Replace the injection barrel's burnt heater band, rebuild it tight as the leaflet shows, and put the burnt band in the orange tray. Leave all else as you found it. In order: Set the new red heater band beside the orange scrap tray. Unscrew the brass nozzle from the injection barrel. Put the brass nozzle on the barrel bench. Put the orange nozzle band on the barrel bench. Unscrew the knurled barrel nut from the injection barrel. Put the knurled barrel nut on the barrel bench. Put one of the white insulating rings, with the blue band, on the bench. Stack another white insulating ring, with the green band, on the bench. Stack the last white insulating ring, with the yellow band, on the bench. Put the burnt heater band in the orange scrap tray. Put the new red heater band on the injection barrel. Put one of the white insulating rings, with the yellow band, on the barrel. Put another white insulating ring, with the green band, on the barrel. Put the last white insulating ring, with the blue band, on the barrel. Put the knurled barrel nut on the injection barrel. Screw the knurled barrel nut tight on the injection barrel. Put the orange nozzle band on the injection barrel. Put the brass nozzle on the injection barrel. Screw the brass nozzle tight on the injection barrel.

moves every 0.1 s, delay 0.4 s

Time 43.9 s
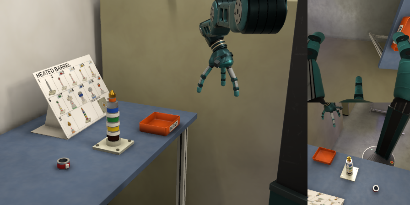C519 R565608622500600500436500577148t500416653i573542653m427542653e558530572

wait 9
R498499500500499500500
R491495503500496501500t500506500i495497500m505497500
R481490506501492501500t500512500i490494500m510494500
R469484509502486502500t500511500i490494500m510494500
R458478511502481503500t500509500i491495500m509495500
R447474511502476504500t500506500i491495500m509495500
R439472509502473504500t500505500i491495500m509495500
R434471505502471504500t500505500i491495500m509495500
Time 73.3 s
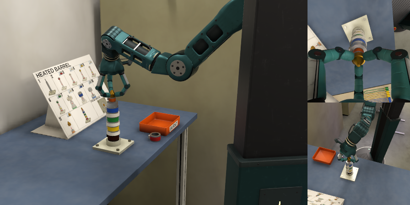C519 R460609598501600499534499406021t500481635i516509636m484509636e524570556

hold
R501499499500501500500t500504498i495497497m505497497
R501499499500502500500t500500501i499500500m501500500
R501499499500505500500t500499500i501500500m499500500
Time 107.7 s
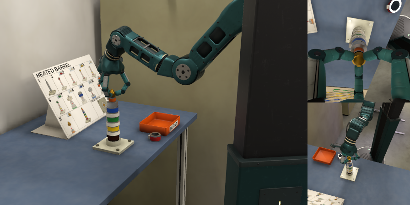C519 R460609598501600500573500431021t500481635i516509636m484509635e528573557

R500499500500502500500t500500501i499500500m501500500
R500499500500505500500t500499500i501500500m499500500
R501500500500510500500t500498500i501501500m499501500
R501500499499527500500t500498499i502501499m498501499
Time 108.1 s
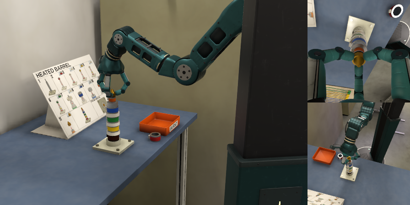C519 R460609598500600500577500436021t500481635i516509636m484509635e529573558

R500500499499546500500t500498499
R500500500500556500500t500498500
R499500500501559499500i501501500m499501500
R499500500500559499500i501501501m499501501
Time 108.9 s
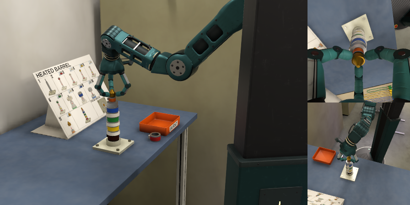C519 R460609598500600499509499400028t500477636i519511635m481511635e521568556

hold
R501500500499502500500
hold
R500500500
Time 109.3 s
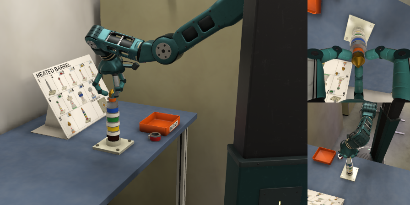C519 R460609598499600500433499426030t500476636i520511636m480512636e510554560

hold
hold
R500500500500499500500t500503500i498499500m502499500
R500500500500497500500t500505500i496498500m504498500
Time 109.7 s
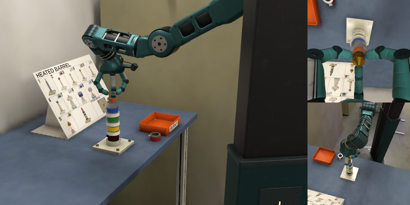C519 R460609598500600500424500435030t500476637i520511636m480512636e508551561

R500500500500495500500t500505500i496498500m504498500
R500500500500491500500t500499500i498499500m502499500
R499500500500473500500t500501498i497498498m503498498
R499501499500454500500t500505496i493496495m507496495
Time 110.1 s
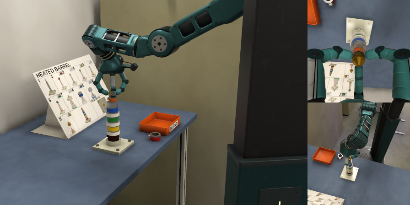C519 R460609598500600500425500434028t500478637i519511636m481511636e508551561

R501500499500443500500t500509494i489493491m511494492
R501499500500441501500i490494492m509495493
R501499500500441501500t500508496i490494493
R501499500501441501500m508495494
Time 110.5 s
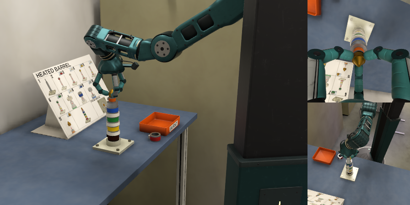C519 R460609598500600499445499416023t500480636i517510636m483510636e510554560

R501499500501441501500
R501499501500445500500
R500499501500465501500
R500499501500486501500
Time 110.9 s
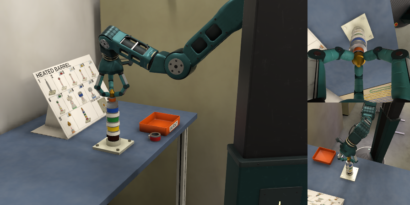C519 R460609598500600499524499403021t500480636i516509636m484509635e521568556

hold
hold
R500499501499501500500t500505497i492495495m506496496
R500499501499502500500t500502499i497498499m502499499
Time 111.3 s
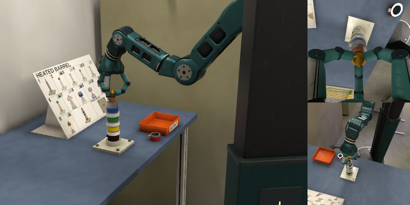C519 R460609598500600500576500436021t500481636i516509636m484509635e528573557

R500499501500504500500t500499500i501500500m499500500
R500499501500510500500t500498500
R500500500500528500500t500498500i502501500m499501500
R500501500499546499500t500497499i502501499m498501499
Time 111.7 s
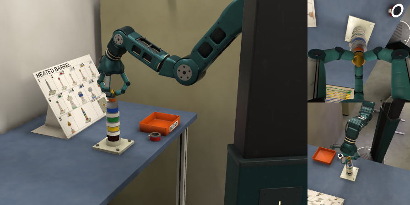C519 R460609598500600500576500435021t500481636i516509636m484509635e529573557

R500501499500556499500t500498500
R500500499500559500500i501501500
R500500500500559500500
R500500500500559499500m499500500
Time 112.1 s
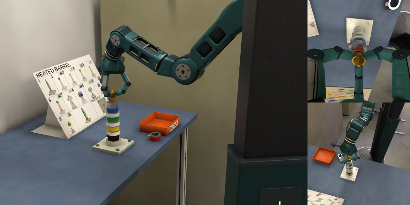C519 R460609598500600500556500417026t500478636i518511636m482510636e527572557

R499499500500559499500m499501501
R500499500500555499500i501501500
R501499501501536499500
hold
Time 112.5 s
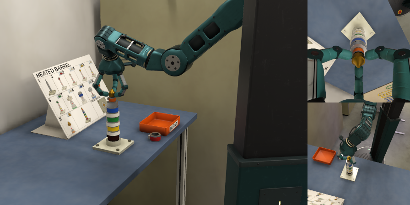C519 R460609598499600499477499403029t500477636i519511636m481511635e518565556

R500500500500502500500i500500501
hold
hold
R500500500500498500500t500503501i498499500m502499501
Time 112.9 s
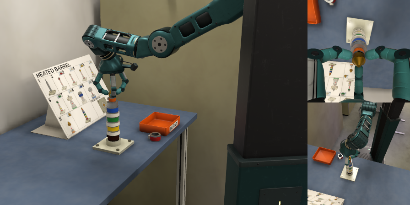C519 R460609598500600500424500435030t500477636i520512636m480512636e508551561

R500500500500497500500t500505501i495497500m504498501
R500500500500496500500
R500500500500491500500t500500499i499500499m501500499
R499500500500473501500t500502497i496498496m504498496
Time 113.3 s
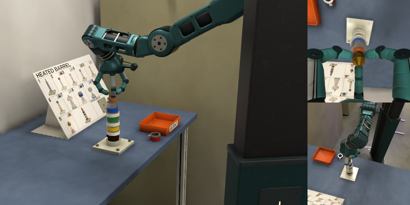C519 R460609598500600500424500435030t500477636i520512637m480512636e508550561

R500501499499454500500t500506495i492495493m509495493
R501500499500443500500t500508495i489493492m511494493
R501499500500441500500
R501499500500441501500m509495495
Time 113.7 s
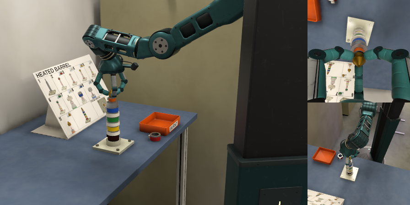C519 R460609599500600500432500427024t500480637i518510637m482510637e509552560

R501499500500441501500
R501499500501441501500i490494493
R501499501501445501500
R500499501500464501500
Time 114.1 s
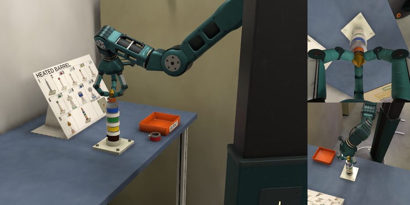C519 R460609598501600499503499400021t500481635i516510635m484509635e518565556

R500499501500485500500
hold
hold
R500499501499502501500t500505497i492495495m507496496
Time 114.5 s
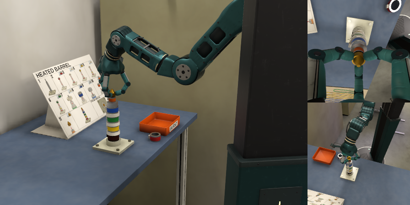C519 R460609598500600500573500432021t500481635i516510635m484509635e528573557

R500499501499503501500t500502499i497498499m502499499
R500499501500505500500t500499500i501500500m499500500
R500500501500509499500t500498500i501501500
R500500500500527499500t500498500i502501500m499501500
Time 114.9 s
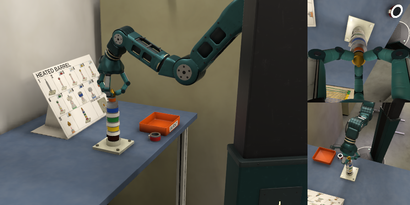C519 R460609598501600500577500436021t500481636i516510635m484509635e528573557

R500501500500546500500t500497500i502501500m499501500
R500501500500557500500
R500500499500559500500t500499500
R499499499500559500500m499500499
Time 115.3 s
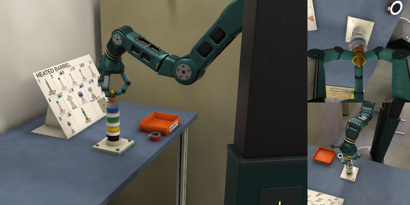C519 R460609598500600500570500428025t500479636i518510636m482510636e528573557

R499500500500559499500i500500499
R500500501500559499500m499501500
R500499501500555499500i501501500
R501499501501535499500t500499501m499501501
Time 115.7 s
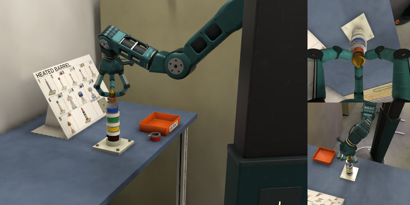C519 R460609598500600499498499400028t500477636i519511636m481511636e521567556

R501499500501515500500
hold
hold
R500500500499498500500t500503500i498499501m502499501
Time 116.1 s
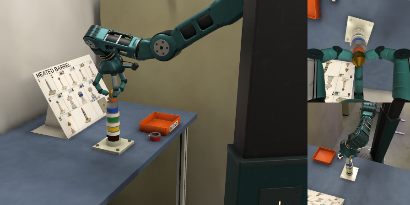C519 R460609599500600500428500431029t500477636i520511636m480511636e510554560

R499500500499497500500t500506500i496498501m504498501
R499500501500495500500
R500500500500490500500t500501500i496498500m504498500
R500500499500472500500t500501498i497498497m504498497
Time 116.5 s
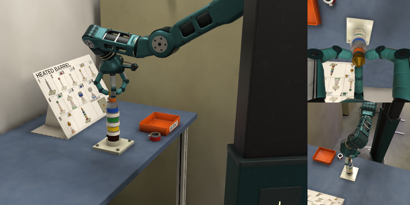C519 R461609598500600500424500435030t500476637i520512636m480512636e508551561

R500501499500454500500t500504496i493496494m507496494
R501500499500444500500t500506495i492495493m508495493
R501499500500441500500t500506496i491495494m508495494
R501499500500441500500t500507496i491494494m509495494
